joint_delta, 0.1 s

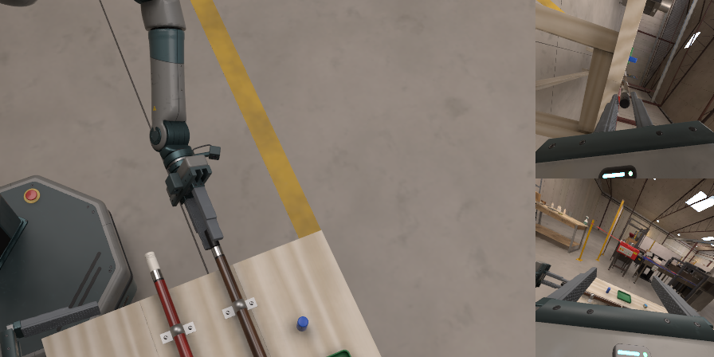R joints 34 79 -49 140 -8 -16 -118, 548 -214 314, 74 67 -7, 65 -68 33, 128. L joints 35 49 -86 104 -96 -32 79, 579 100 16, 71 -70 0, 30 31 90, 29. Torso joints 766. Camera 845 -339 1444, -14 39 -91, 92 38 2

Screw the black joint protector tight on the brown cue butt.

L511502486503512494868500
